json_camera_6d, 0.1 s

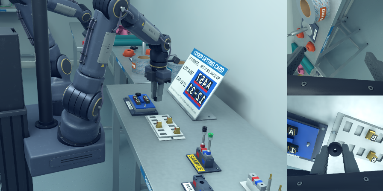R 53 6 1426, -4 93 35, 62 30 -73, 24. L -214 -279 1812, 31 45 84, -65 75 -17, 110. Base. Camera 602, 4 -93 -36
{"right": {"position": [0.053, 0.006, 1.426], "rotation": [0.786, -0.191, 0.588, 0.617, 0.301, -0.727], "gripper": 0.024}, "left": {"position": [-0.214, -0.279, 1.812], "rotation": [0.699, 0.490, -0.520, -0.645, 0.746, -0.166], "gripper": 0.110}, "base": [0.000, 0.000, 0.000]}

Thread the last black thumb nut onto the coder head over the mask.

{"right": {"position": [0.018, 0.002, 1.462], "rotation": [0.571, -0.271, 0.775, 0.820, 0.232, -0.523], "gripper": 0.014}, "left": {"position": [-0.214, -0.279, 1.813], "rotation": [0.699, 0.490, -0.520, -0.645, 0.746, -0.165], "gripper": 0.110}, "base": [0.000, 0.000, 0.000]}
